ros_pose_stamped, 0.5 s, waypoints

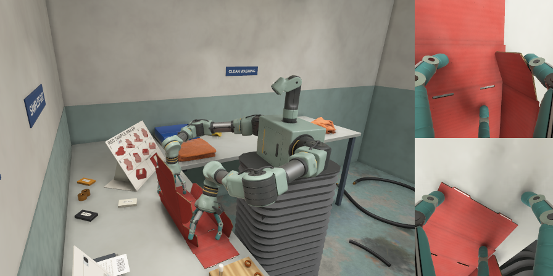R 532 -216 16, 0 -1 -100, -98 -21 0, 130, tips 0 -73 147, 61 35 148, -66 36 146. L 493 175 32, 32 28 -91, 67 61 43, 123, tips 0 72 146, 60 -32 146, -59 -34 147. Base. Camera 719 945 701, -29 -90 -33, -95 30 2
right_pose: {position: {x: 0.5325, y: -0.2162, z: 0.0160}, orientation: {x: 0.778, y: -0.629, z: 0.002, w: 0.002}}
right_gripper: {position: 0.1299}
right_thumb: {thumb_x: 0.0000, thumb_y: -0.0731, thumb_z: 0.1469}
right_index: {index_x: 0.0612, index_y: 0.0350, index_z: 0.1476}
right_middle: {middle_x: -0.0659, middle_y: 0.0363, middle_z: 0.1461}
left_pose: {position: {x: 0.4935, y: 0.1754, z: 0.0319}, orientation: {x: 0.396, y: 0.892, z: 0.198, w: 0.092}}
left_gripper: {position: 0.1225}
left_thumb: {thumb_x: 0.0000, thumb_y: 0.0721, thumb_z: 0.1460}
left_index: {index_x: 0.0596, index_y: -0.0319, index_z: 0.1464}
left_middle: {middle_x: -0.0591, middle_y: -0.0337, middle_z: 0.1466}
base: {forward: 0.0000, left: 0.0000, turn_left: 0.000}

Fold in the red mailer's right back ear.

right_pose: {position: {x: 0.5402, y: -0.2101, z: 0.0389}, orientation: {x: 0.803, y: -0.592, z: -0.043, w: -0.061}}
right_gripper: {position: 0.1058}
right_thumb: {thumb_x: 0.0000, thumb_y: -0.0647, thumb_z: 0.1462}
right_index: {index_x: 0.0560, index_y: 0.0323, index_z: 0.1463}
right_middle: {middle_x: -0.0564, middle_y: 0.0325, middle_z: 0.1464}
left_pose: {position: {x: 0.4941, y: 0.1758, z: 0.0235}, orientation: {x: 0.397, y: 0.892, z: 0.197, w: 0.091}}
left_gripper: {position: 0.1204}
left_thumb: {thumb_x: 0.0000, thumb_y: 0.0660, thumb_z: 0.1473}
left_index: {index_x: 0.0593, index_y: -0.0359, index_z: 0.1467}
left_middle: {middle_x: -0.0591, middle_y: -0.0347, middle_z: 0.1467}
base: {forward: 0.0001, left: 0.0000, turn_left: 0.000}
